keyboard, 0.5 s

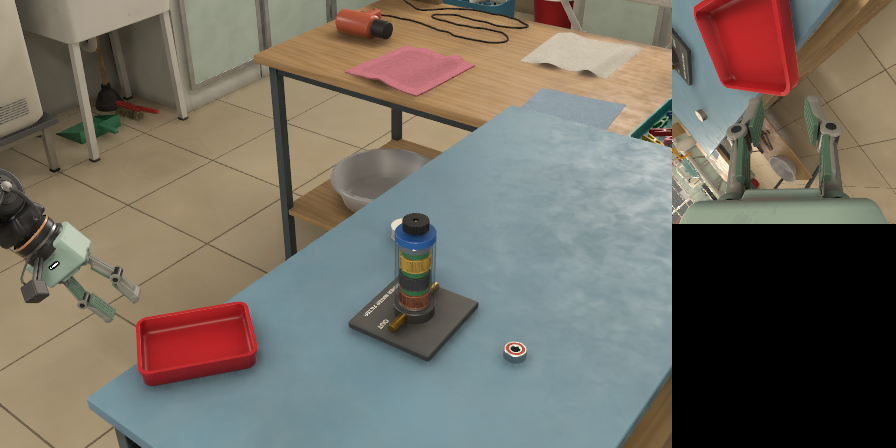R -344 719 933, 60 80 3, -80 60 -5, 42. Base. Camera 788, -2 54 84, 100 4 0

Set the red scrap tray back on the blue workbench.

> d19 r3 s24 k3 q5 j19
